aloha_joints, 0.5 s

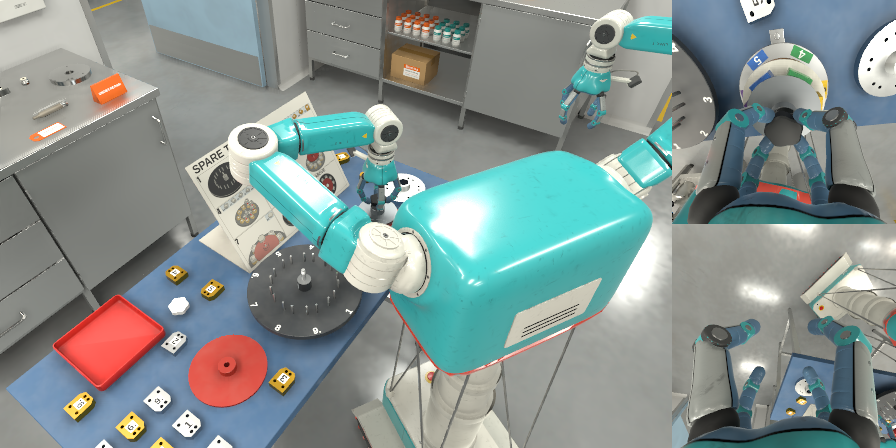R joints 26 138 -12 122 -42 81 111, 278 -410 269, 0 0 -100, 0 100 0, 71, tips 0 -42 123, 42 0 123, 0 42 123, -42 0 123. L joints 97 49 -75 123 -78 85 73, 339 110 136, 0 0 -100, 94 -35 0, 32, tips 0 23 122, 23 0 122, 0 -23 122, -23 0 122. Torso joints 410. Base. Camera -421 544 908, 66 -28 -70, -40 -91 -2
[1.687, 0.856, -1.306, 2.150, -1.365, 1.489, 1.275, 0.25, 0.000, 0.023, 0.122, 0.023, 0.000, 0.122, 0.000, -0.023, 0.122, -0.023, 0.000, 0.122, 0.461, 2.414, -0.202, 2.137, -0.731, 1.417, 1.935, 0.56, 0.000, -0.042, 0.123, 0.042, 0.000, 0.123, 0.000, 0.042, 0.123, -0.042, 0.000, 0.123, 0.410, 0.000, 0.000, 0.000]

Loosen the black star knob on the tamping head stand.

[1.765, 0.874, -1.389, 2.153, -1.332, 1.416, 2.378, 0.14, 0.000, -0.004, 0.105, -0.015, 0.000, 0.095, 0.000, 0.014, 0.096, 0.014, 0.000, 0.096, 0.463, 2.414, -0.202, 2.135, -0.729, 1.419, 1.934, 0.56, 0.000, -0.042, 0.123, 0.042, 0.000, 0.124, 0.000, 0.042, 0.124, -0.042, 0.000, 0.124, 0.409, 0.000, 0.000, 0.000]
